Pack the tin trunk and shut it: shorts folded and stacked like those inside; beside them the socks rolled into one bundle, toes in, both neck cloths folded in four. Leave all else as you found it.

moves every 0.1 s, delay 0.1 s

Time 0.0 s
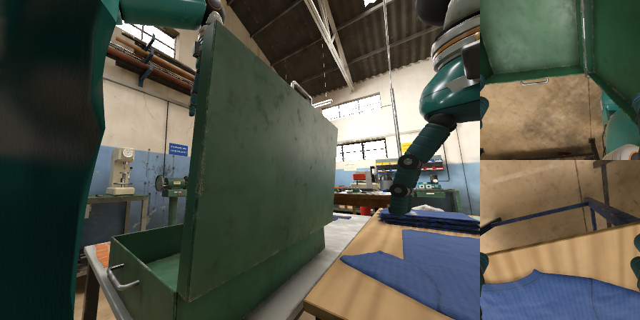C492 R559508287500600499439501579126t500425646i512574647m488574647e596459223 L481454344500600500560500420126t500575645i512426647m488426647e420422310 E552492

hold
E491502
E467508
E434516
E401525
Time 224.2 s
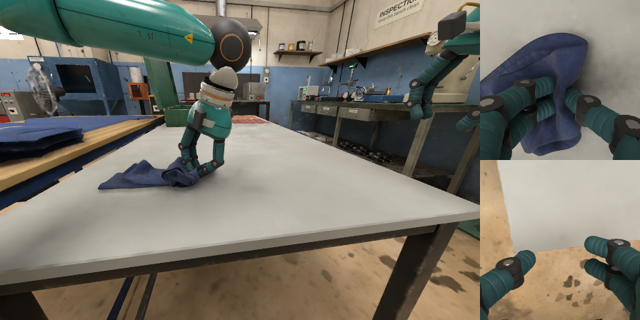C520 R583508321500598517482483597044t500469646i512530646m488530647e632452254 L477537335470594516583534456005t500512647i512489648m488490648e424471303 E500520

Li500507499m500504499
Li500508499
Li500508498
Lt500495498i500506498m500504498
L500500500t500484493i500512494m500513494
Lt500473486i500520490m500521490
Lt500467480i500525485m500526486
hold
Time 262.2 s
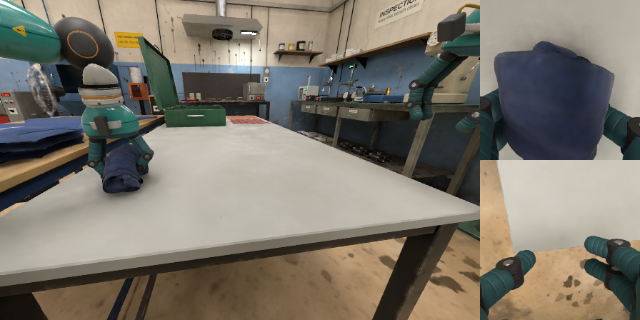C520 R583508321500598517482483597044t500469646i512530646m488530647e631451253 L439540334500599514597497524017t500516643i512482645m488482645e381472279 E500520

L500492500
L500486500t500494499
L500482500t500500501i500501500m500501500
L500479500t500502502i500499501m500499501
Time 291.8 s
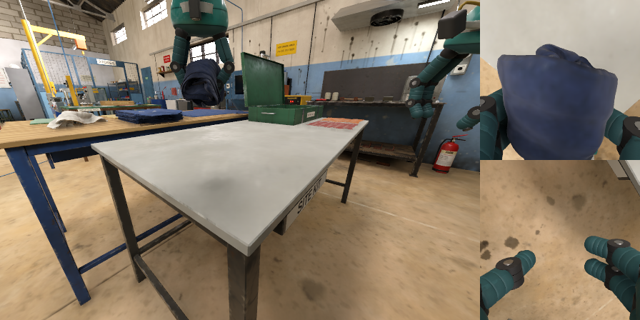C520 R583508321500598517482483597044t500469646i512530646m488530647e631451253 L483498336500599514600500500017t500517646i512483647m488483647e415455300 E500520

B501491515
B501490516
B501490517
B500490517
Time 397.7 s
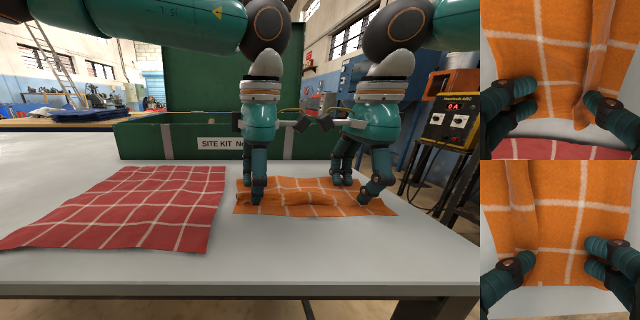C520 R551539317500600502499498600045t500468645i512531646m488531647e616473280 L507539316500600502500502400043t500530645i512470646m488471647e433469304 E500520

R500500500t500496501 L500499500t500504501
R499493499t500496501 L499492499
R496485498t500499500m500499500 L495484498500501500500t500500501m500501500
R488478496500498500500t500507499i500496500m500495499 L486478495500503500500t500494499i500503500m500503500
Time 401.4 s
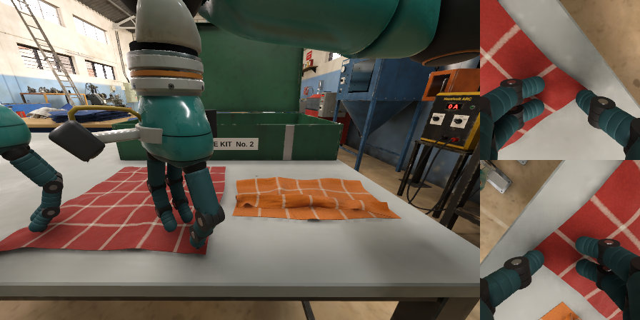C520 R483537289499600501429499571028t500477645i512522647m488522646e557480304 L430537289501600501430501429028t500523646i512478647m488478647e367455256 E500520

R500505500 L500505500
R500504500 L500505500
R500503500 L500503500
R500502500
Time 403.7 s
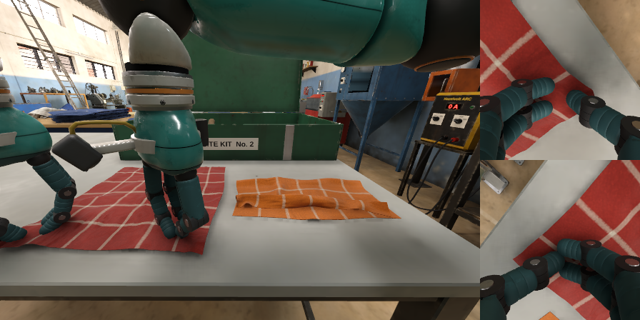C520 R480540292499600501429499570000t500492642i512508644m488508644e554481303 L433539292501600501430501429011t500514645i512487646m488486646e368458260 E500520

hold
Rt500497501m500502501
Rt500499500m500501500 Lt500499500i500499500
R499501501t500504499i500497499m500497499 Lt500494498i500504499m500504499
Rt500502500i500496500m500496500 L501501501t500487494i500510496m500509496
R498501501t500506498i500495498m500494498 Lt500479489i500517493m500516493e503498503
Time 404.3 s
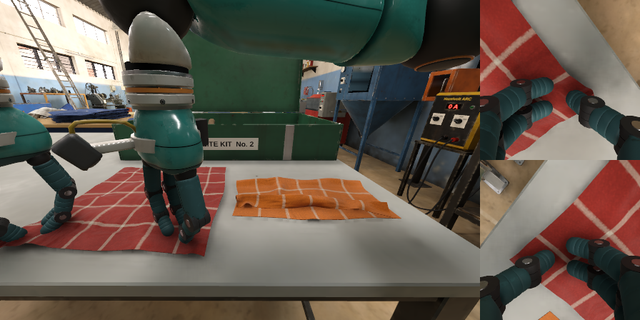C520 R480540292499600501429499570009t500487644i512513646m488513646e554481303 L433539292501600501430501429010t500513645i512486646m488486646e368458260 E500520

R498500501t500516492i500487494m500487494 L502500501t500477486i500520490m500519491
R498500501t500526485i500480490m500480490 L502499502t500483490m500515493
R499500501i500483492 Lt500507506i500497504m500496504
Rt500516490m500485493 Li500497504m500497504
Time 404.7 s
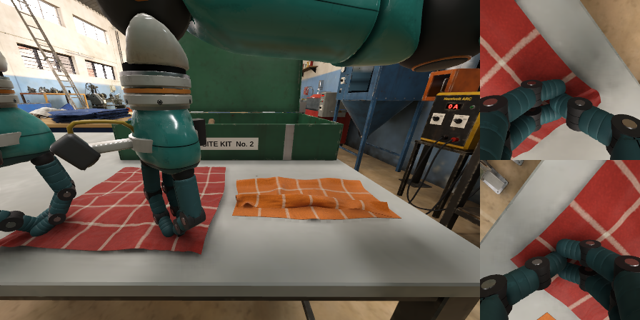C520 R479540292499600501429499570000t500499640i512504642m488504643e553481303 L434539292501600501430501429000t500500639i512497642m488496642e369458261 E500520

Rt500494506i500504504m500503504 Lt500505505i500499503
Ri500503504m500503504 Lt500500502i500503501m500502501
Rt500496504i500501503m500501503 Lt500497501i500504501m500504501
Rt500499500i500499500m500499500 Lt500496500i500505500
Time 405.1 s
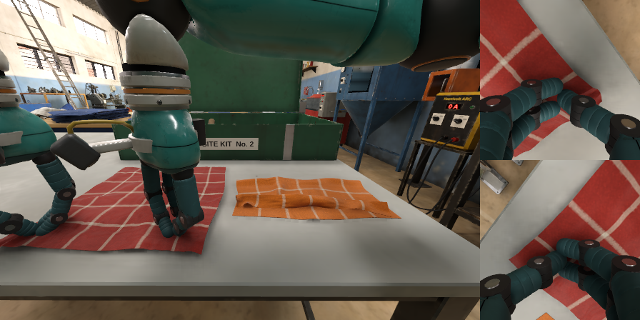C520 R479540293499600501429499570000t500496644i512506645m488505646e553481303 L434539292501600501430501429000t500506645i512495646m488493646e369458261 E500520

Rt500512493i500490495m500490495 L500501500t500496500m500505500
Rt500522486i500482490m500482490 Lt500490495i500508496m500508496
Rt500525484i500480489m500479488 Lt500479488i500517491m500517491
Lt500471480i500524486m500524486
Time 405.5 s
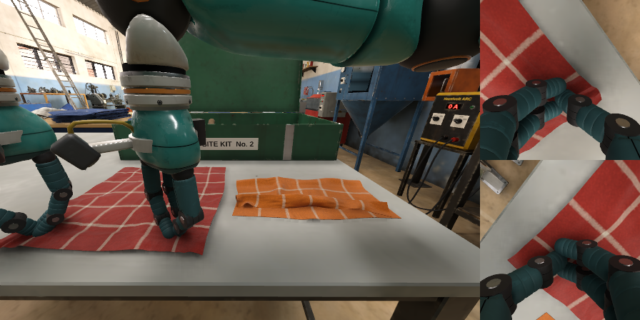C520 R479540293499600501429499570000t500499642i512503645m488503645e553481303 L434539292501600501430501429000t500503646i512498647m488497647e369457261 E500520

hold
Rm500482490
Rt500520486 Lt500477483m500519488
Rt500518488i500485491m500484491
Rt500512493i500490495m500489495 Lt500478485i500518489m500518489
R500498500t500506496i500495497m500494497 L500498500t500507503i500494502m500495502
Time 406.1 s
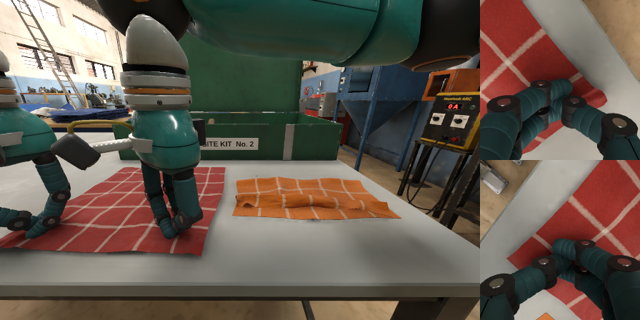C520 R479540292499600501429499570000t500501642i512502644m488501644e553481303 L434539292501600501430501429000t500498643i512502645m488501645e369458261 E500520

R501496499t500502498i500498499m500497499 L499496499
R502495499501500501500t500499499i500500499m500500499 L498495499501500499500t500508502i500492502m500493502
R502495499t500494501i500504501m500505501 L498494499t500507501
R502496499500500501500t500485502i500512502m500513502 L498496499t500515501i500486501m500487501
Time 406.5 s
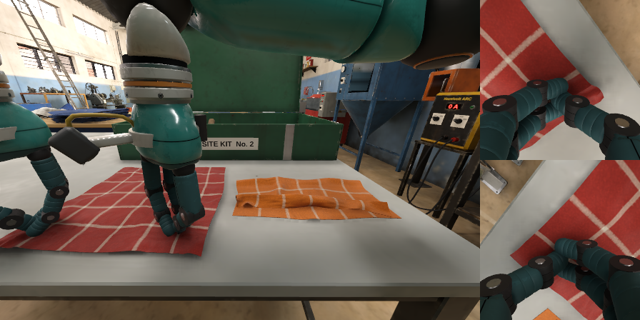C520 R480538292498600502429497570000t500498642i512504645m488503645e554481304 L433538292502600502430502429000t500501643i512499646m488498646e368457260 E500520

R502498498t500488502i500509502m500510502 L498498499t500509502i500492501m500494501
R502500498t500487502i500511502m500511501 Lt500516502i500485502m500487501
R502500499t500494501i500506500m500506500 L499500499t500506501i500494501m500495501
R502500499t500494501i500507500m500506500 L498500499t500510500i500491500m500490500
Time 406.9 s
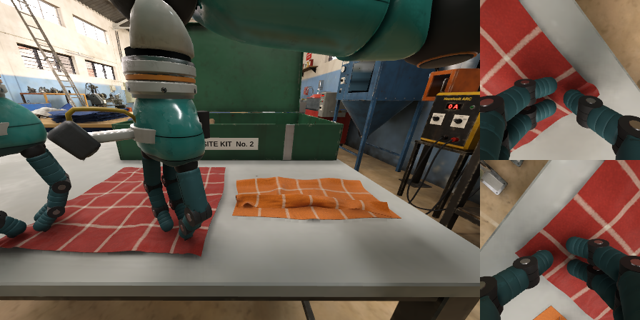C520 R480538292498600502429497570015t500484645i512515647m488515647e555480304 L433537292502600502430503429009t500514645i512487647m488488647e368456259 E500520

R502499499t500496501m500504500 L498500498t500504500i500496500m500496500
R502499499t500495500i500505500m500505500 Lt500506500i500493499m500493499
R502500499t500496500 L499500499i500496500m500496500
R502500499t500496500i500504500m500504500 L499500499t500505500i500494500m500494500
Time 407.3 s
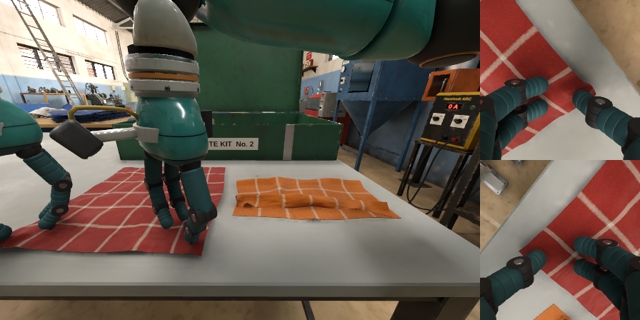C520 R481537291498600502429497570026t500478645i512521647m488521647e556480304 L432537291502600502430503429023t500521645i512480647m488481647e368456258 E500520

Rm500503500 L498500499
R501499499t500498500i500503500m500503500 Lt500503501m500496500
L499500499i500498500m500498500
R501500499t500499500i500501500 Lt500501500
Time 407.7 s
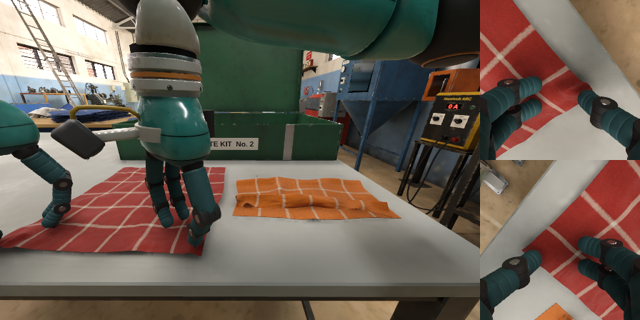C520 R482537291498600502429497570033t500475645i512525647m488524647e556480304 L432537291502600502430503429033t500525645i512476647m488476647e367455257 E500520

hold
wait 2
R499501500
R499502500 L500502500
R499504500 L500504499501500499500
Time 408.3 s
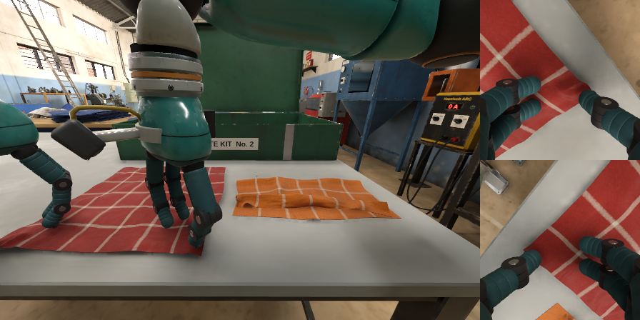C520 R482537291498600502429497571034t500474645i512525647m488525647e557480304 L432537291502600502430502429034t500526645i512475647m488475647e367455257 E500520

R499505500501500500500 L500505499
R499505499 L499505500
R499505499 L500505500
R499504500500500501500 L500504500
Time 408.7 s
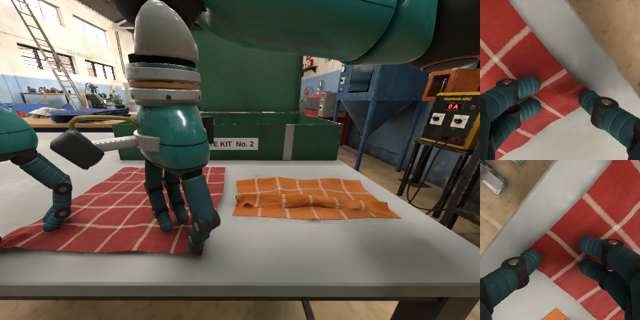C520 R481539290498600503429496570034t500474645i512525647m488525647e556481303 L431539290503600503430504429034t500526645i512475647m488475647e367456256 E500520

R499503500
L500503500
Rt500499501 L500503500501500499500t500501501
R500503501
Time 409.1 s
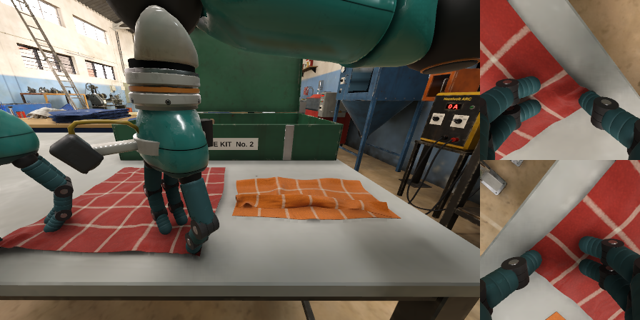C520 R481540290497600503429496570033t500475645i512525647m488525647e556482303 L431539290502600503430504429033t500526645i512475647m488475647e367456257 E500520

hold
Ri500499500m500498500 Li500501500m500501500
Rt500500501m500499500 Lt500500501
R499503501t500502501i500497500m500497500 Lt500498501i500503500m500503500
Rt500504499i500496499m500496499 L501503501t500496499i500504499m500504499
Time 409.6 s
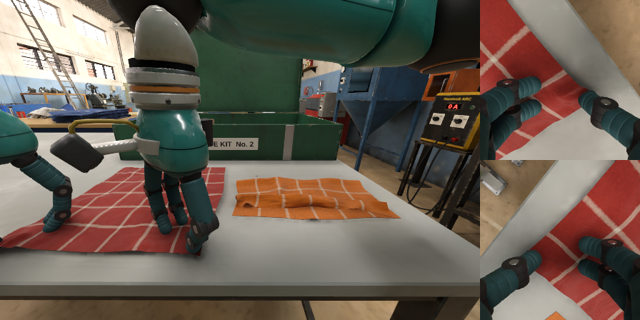C520 R481540290497600502429496570033t500475645i512524647m488524647e556482304 L431539290503600503430504429032t500525645i512476647m488476647e367456257 E500520

R499504502501500501500t500503500i500497500m500496500 L502503502t500489497i500509498m500509498
R499504502t500504499i500497499m500496499 Lt500482493i500514495m500514495
R499503502t500512497i500491497m500490497 L501502502t500478491i500518494m500518494
R498503502t500522491i500482494m500482493 L501501502t500482492i500516494m500516494
